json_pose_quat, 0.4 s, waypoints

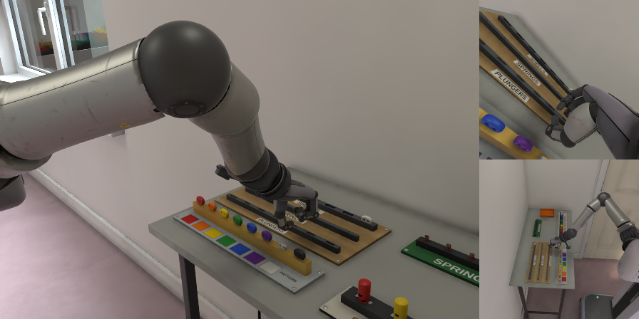R 522 -219 827, 10 0 -100, 99 -4 10, 6, tips 14 26 90, 15 53 92, 5 36 62, -8 34 55. Base. Camera 8 -771 1265, 54 75 -38, 80 -60 -5
{"arm": {"position": [0.522, -0.219, 0.827], "rotation": [0.032, 0.719, 0.693, 0.036], "gripper": 0.006, "thumb": [0.014, 0.026, 0.090], "index": [0.015, 0.053, 0.092], "middle": [0.005, 0.036, 0.062], "ring": [-0.008, 0.034, 0.055]}, "base": [0.000, 0.000, 0.000]}

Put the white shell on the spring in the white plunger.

{"arm": {"position": [0.661, -0.260, 0.821], "rotation": [0.034, 0.719, 0.693, 0.038], "thumb": [0.014, 0.026, 0.091], "index": [0.014, 0.053, 0.092]}}
